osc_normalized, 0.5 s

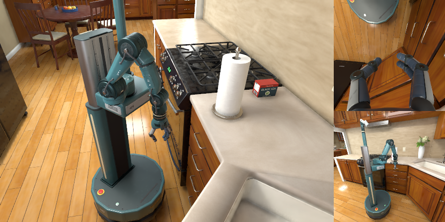R 356 -75 878, 0 0 -100, 59 81 0, 30, tips 0 -23 122, 10 21 123, -10 21 123. Camera 852 -728 1612, -47 67 -57, 82 57 0

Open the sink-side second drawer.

[0.001, 0.001, -0.256, 0.000, 0.000, 0.000, 0.42, 0.000, 0.000, 0.000, 0.000, 0.000, 0.000, 0.000, 0.000, 0.000]
